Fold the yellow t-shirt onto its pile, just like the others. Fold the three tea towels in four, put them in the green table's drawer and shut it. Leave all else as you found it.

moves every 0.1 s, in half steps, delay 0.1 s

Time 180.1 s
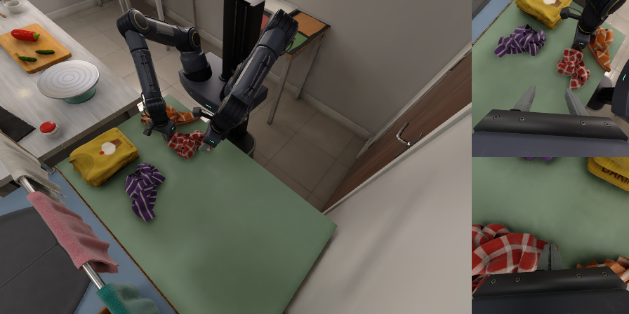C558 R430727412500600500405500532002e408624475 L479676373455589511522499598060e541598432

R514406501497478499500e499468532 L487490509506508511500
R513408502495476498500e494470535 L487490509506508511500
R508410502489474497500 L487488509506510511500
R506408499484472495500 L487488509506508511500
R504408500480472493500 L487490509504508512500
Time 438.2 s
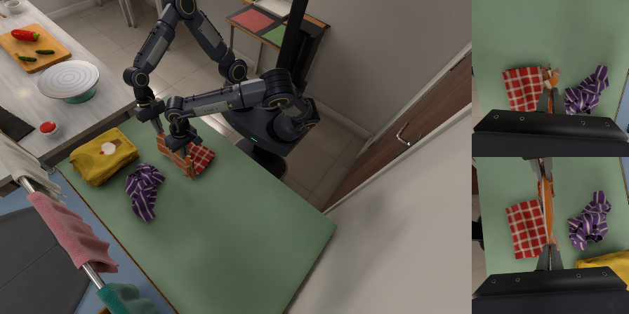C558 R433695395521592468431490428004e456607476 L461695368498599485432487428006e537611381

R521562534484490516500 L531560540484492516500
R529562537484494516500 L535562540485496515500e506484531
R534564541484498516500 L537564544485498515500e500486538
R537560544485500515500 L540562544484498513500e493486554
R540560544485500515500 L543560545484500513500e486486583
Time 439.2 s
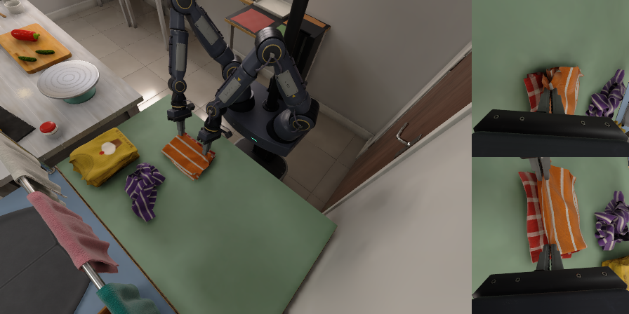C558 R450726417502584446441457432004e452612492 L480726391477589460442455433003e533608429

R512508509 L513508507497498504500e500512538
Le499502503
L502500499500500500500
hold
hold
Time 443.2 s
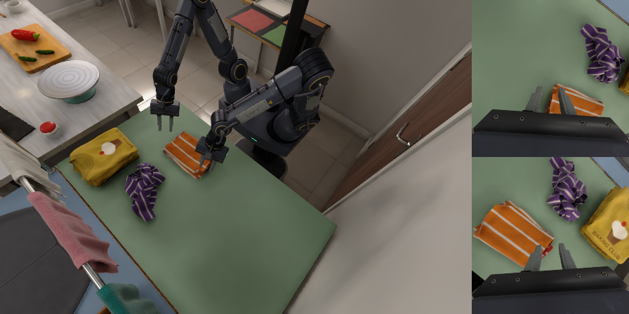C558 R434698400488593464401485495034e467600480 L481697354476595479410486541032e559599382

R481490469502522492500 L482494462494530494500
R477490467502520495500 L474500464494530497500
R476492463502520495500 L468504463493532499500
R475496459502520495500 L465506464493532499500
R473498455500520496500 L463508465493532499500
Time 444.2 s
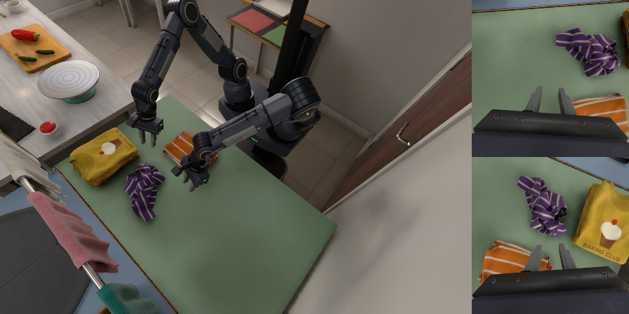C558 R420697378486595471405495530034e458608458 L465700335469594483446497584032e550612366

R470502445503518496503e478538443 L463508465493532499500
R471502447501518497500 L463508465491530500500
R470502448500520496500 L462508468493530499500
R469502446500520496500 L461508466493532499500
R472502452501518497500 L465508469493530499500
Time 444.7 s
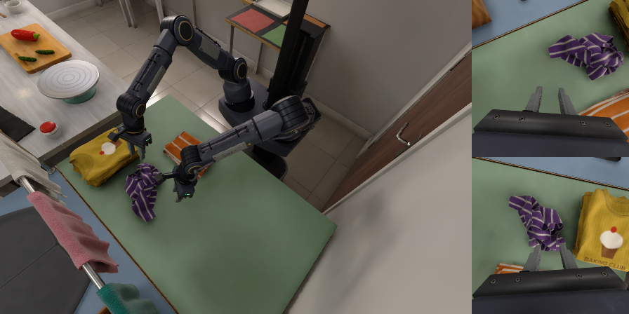C558 R412697364486596475411499546037e454618444 L454702326466593487472504596032e543623358

R484500470499510498500 L480504479494520501500
R496498488 L493500495
hold
hold
hold
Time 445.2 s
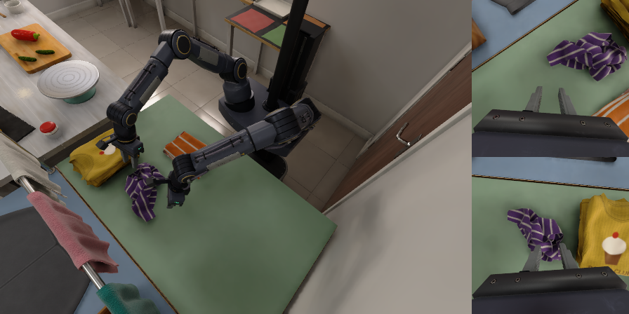C558 R409698358486596476414500551037e454621439 L450703322465593488483507598032e542626357

hold
hold
L503498501
R503498501 L504498500
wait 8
L534490500499498507500
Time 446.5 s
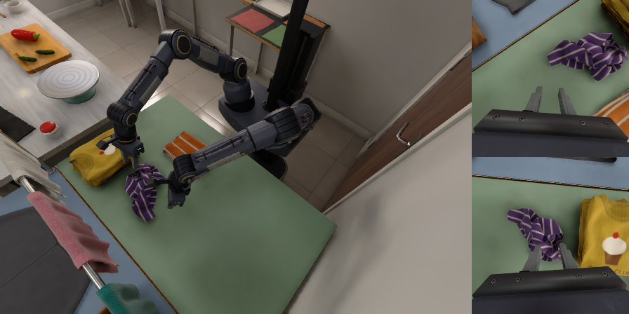C558 R409698358486596476414500551037e454621439 L451703322465593488483507598032e542626357

L566480501497496515500
L589474500495496521500
R505498497 L588476502495496521500
R513508477498494501500 L582478501497496520500
R522518456495486503500 L582476501497496520500
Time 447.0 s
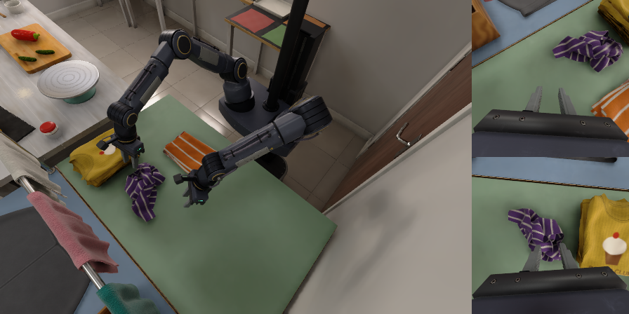C558 R410698357486596476413500550037e454622438 L470698322451585483479507597032e564612358

R530522445493480504500 L584476500495498521500
R529520444493480504500 L582476501495498521500
R530520443492478502500 L583474503497496520500
R529520444492480502500 L580472505497496520500
R528520446492480502500 L575468509495496521500
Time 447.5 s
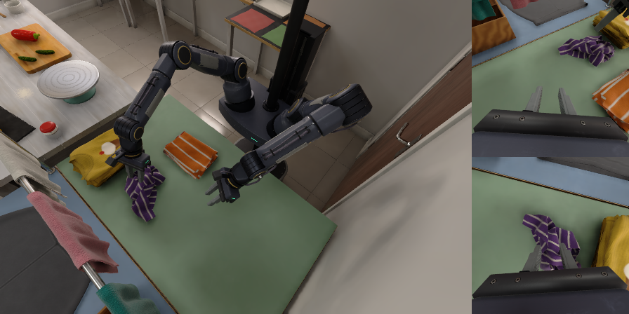C558 R417704342489594468406501534037e454629431 L491692322437574478474506596032e588606363

R525520450493482504497 L570466512496498522500
R522520456495484503500 L560466515496498522500
R520520462495486503500 L553466514497498520500
R519518467494486501500 L545466516497498520500
R516520471494488501500 L544464517497498520500
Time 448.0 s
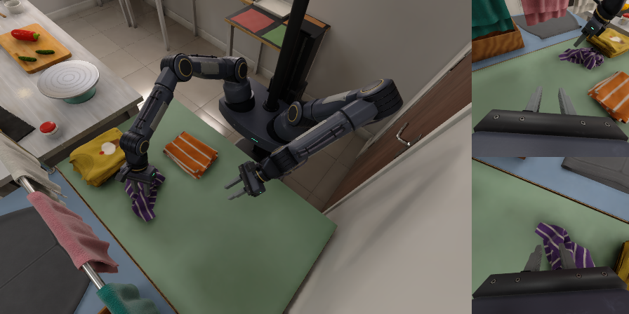C558 R423710330492592462402500520034e455636424 L505683326425561474471505596032e611607369

R516524471496490502500 L546464518497498520500
R516524471496492502500 L544462519497498520500
R518530470498492501500 L551458522496498522500
R519538467497490499500 L559450525496498527500
R520546466497490499500 L564446527495498528500
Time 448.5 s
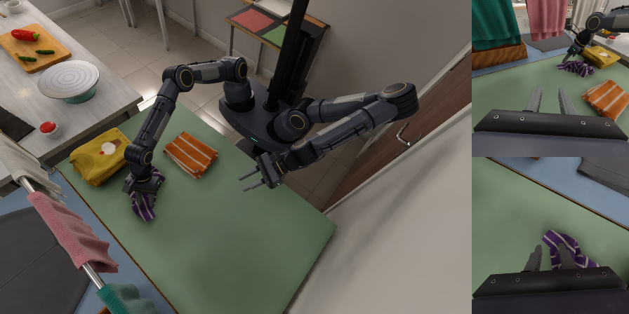C558 R427719321496591459401500510034e456645418 L520672332414542471468501595032e634616376

R519550467497492499500 L567444527496498530500e604578557
R513534477498494501500 L547458520495498521500e569558544
L522478511e533532519
R498500501 L503494505499500503500e506510499
Le500502496
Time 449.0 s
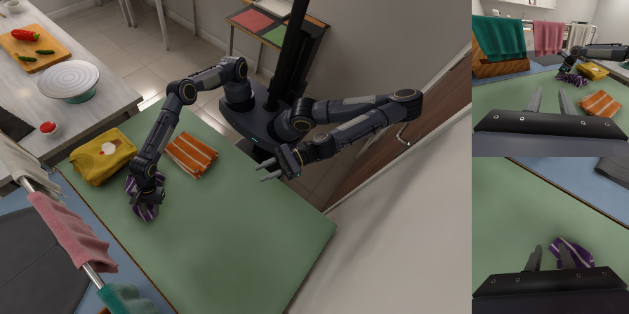C558 R430725317497591458400500507034e458653413 L528666335410531469467500594032e649628386

hold
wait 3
L497498504
hold
hold
hold
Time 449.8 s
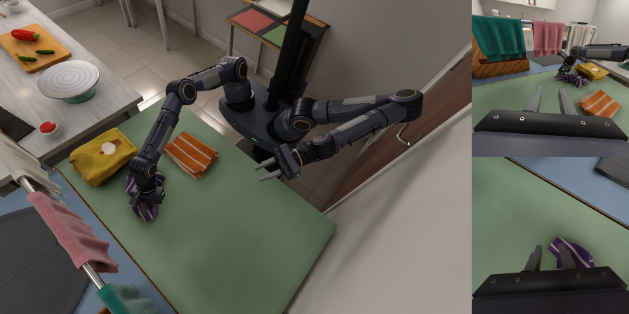C558 R430725317497591458400500507034e458653413 L528666335410531469467500594032e649628385

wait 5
R496510502500500500497
R493522499500500500497
R490532499
R491530496
R495532498
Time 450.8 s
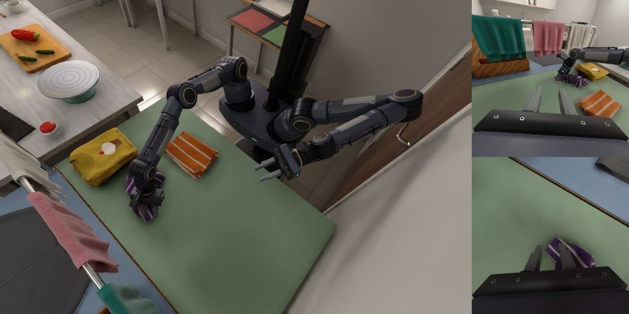C558 R428731316497591458400500507031e458659412 L528666335410531469467500594032e649628385

R498528501
R499516503
hold
hold
R502504504500500500495
hold
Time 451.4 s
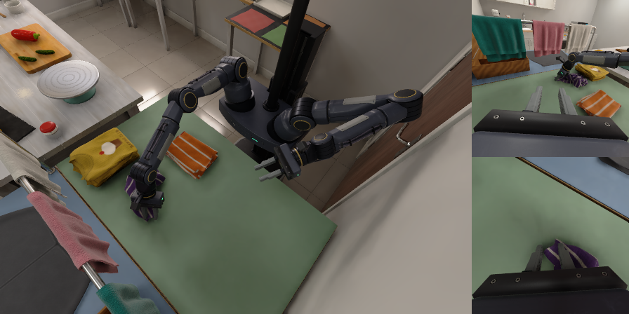C558 R428734316496591458400499507031e458661411 L528666335410531469467500594032e649628385

hold
hold
hold
R502504504500500500497
hold
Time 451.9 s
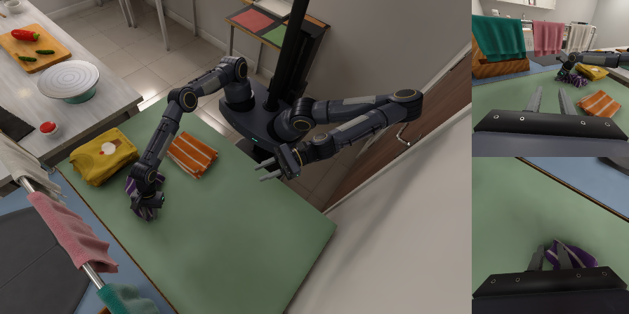C558 R427734316496590458400499507023e458661411 L528666335410531469467500594032e649628385

hold
R502504504501500497500
R503504505501500497496
hold
hold
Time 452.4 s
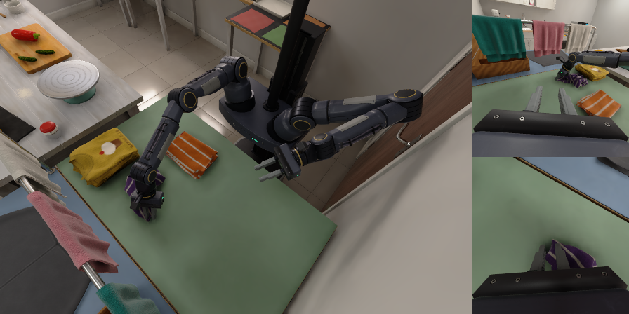C558 R427734316496590457400499507019e458661412 L528666335410531469467500594032e649628385

hold
R504504503502500499494
hold
hold
hold
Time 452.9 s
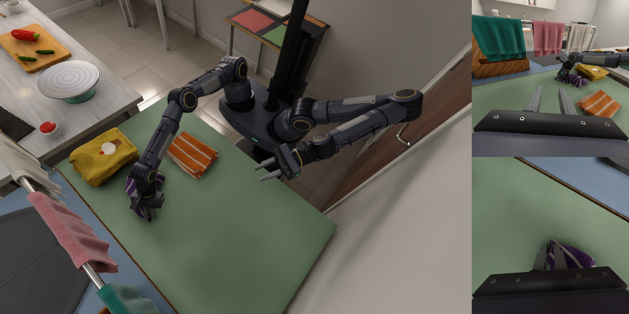C558 R427734316496591458400499508013e458661411 L528666335410531469467500594032e649628385

R502504504500498500496
hold
R505504504500500500497
hold
R505504504501500497505
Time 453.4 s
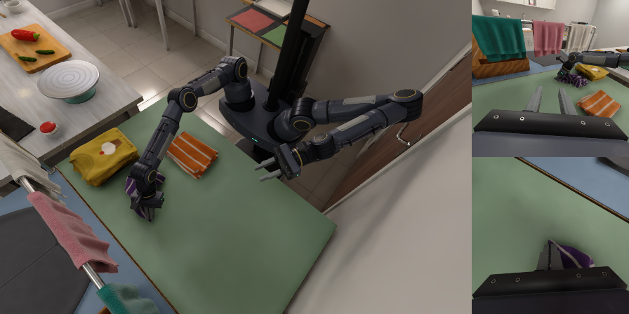C558 R427734316496590457400499507003e458660412 L528666335410531469467500594032e649628385

R502504504
R502504504502500499495
hold
hold
hold
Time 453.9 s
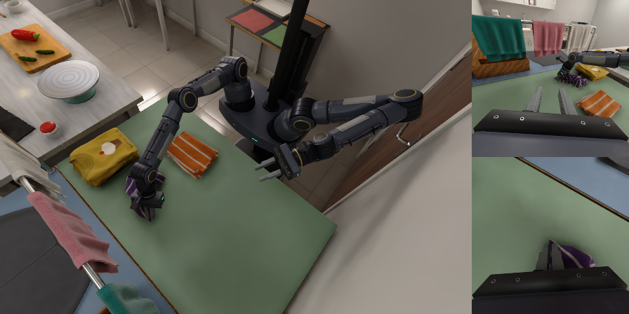C558 R427734316496591458400499508005e458661411 L528666335410531469467500594032e649628385

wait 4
R502502504
hold
R502500504
hold
hold
R502462508496492505500
R503424514494486510500
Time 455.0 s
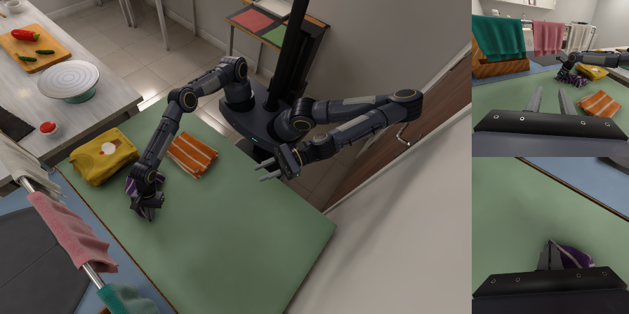C558 R428734316496591458400499507002e457659412 L528666335410531469467500594032e649628385

R500398516492482515500
R502404517492480515500
R502404517492480518500
R502402520490480519500
R504402520490480519500
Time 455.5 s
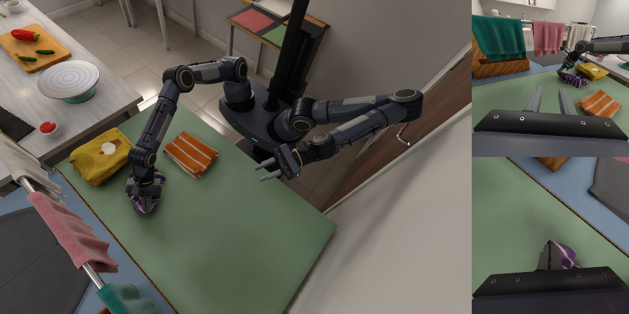C558 R428710320491586451402485491002e456637423 L528666335410531469467500594032e649628385

R504404520490480519500
R506404519489480522500
R506404519489478522500e499452548
R504404520491478521500
R504406520490480519500
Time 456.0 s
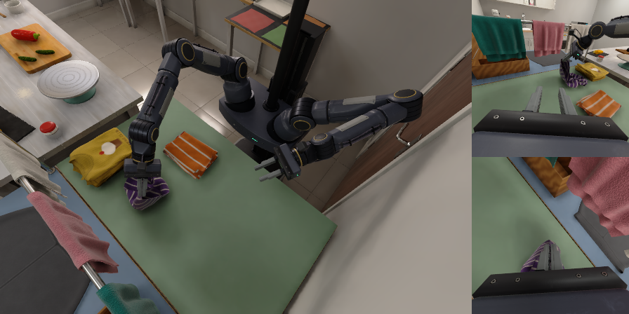C558 R429685324486579440409466476002e456622435 L528666335410531469467500594032e649628385

R510404519491482521500
R515402519490482524500
R518404517490482524500
R520406516490484524500
R522406515491486525500
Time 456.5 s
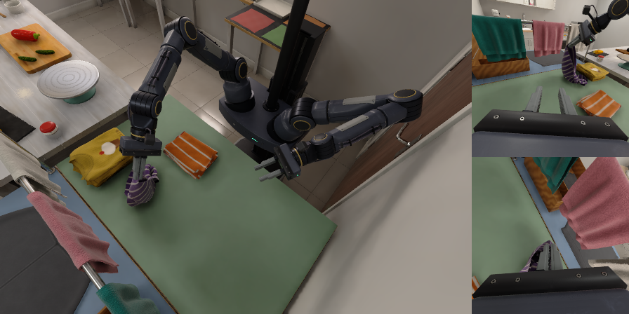C558 R432661328482571432423447466002e460612446 L528666335410531469467500594032e649628385

R525402516490486528500
R526404518491486525500
R525406516491484525500
R525406516491484525500
R527406517489486526500
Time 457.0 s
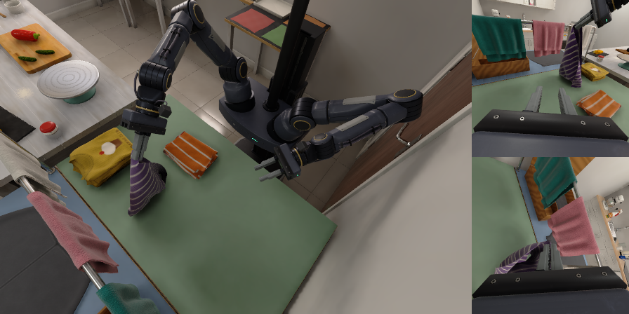C558 R439637332476560423442428462002e466604455 L528666335410531469467500594032e649628385

R529406516489486526500
R532408517491486525500
R535410515493488524500
R542412514495492523500
R546416514496494522500
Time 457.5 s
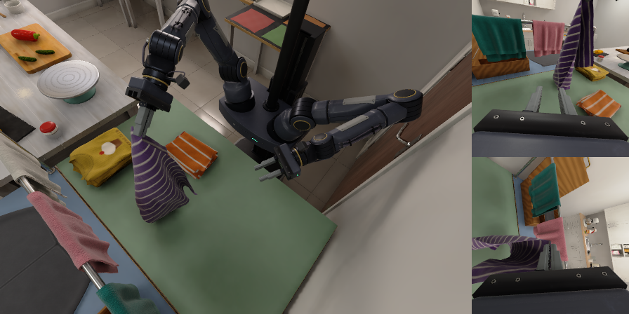C558 R447614336474548416464415462002e471599462 L528666335410531469467500594032e649628385

R551414514496494522500
R551420514495492521500
R555420513494492522500
R561428517494494519500
R569440517497496515500
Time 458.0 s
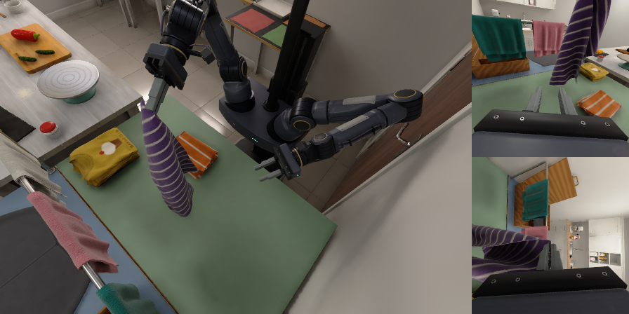C558 R460593338470539413483408464002e478596463 L528666335410531469467500594032e649628385

R578454517
R578466517
R551482514
R521492509
hold
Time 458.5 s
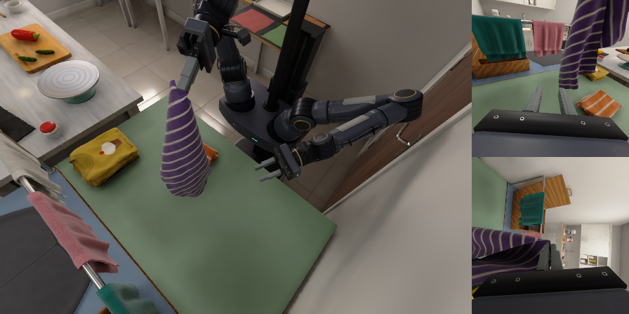C558 R476584342469537412488407465002e482594464 L528666335410531469467500594032e649628385

hold
hold
hold
hold
hold
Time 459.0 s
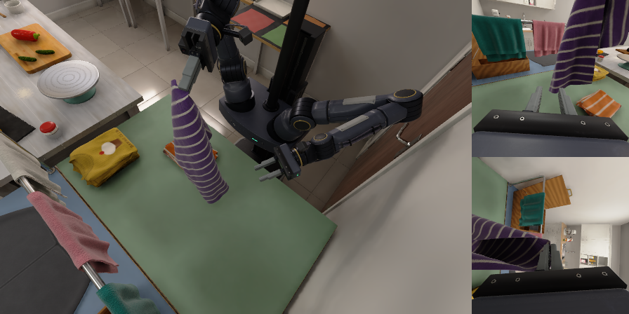C558 R476584342470537412488407465002e482594464 L528666335410531469467500594032e649628385

hold
hold
hold
hold
hold
